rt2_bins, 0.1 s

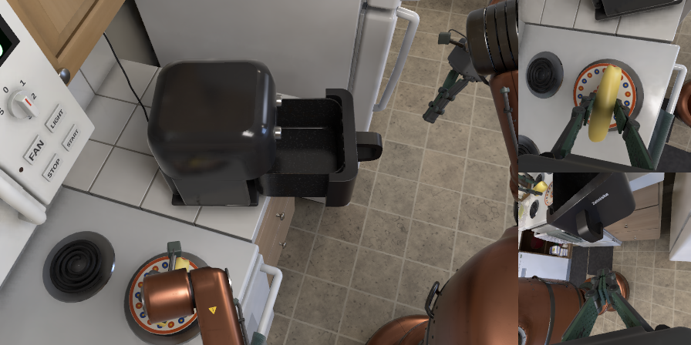R 305 -492 153, 30 54 -79, 35 -83 -43, 0. L 764 95 110, 31 -17 -93, -95 -2 -31, 41. Camera 437 237 1066, 22 -44 -87, -95 -32 -7

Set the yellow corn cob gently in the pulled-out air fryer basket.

0 128 128 128 128 128 128 254 125 126 130 128 128 128 182
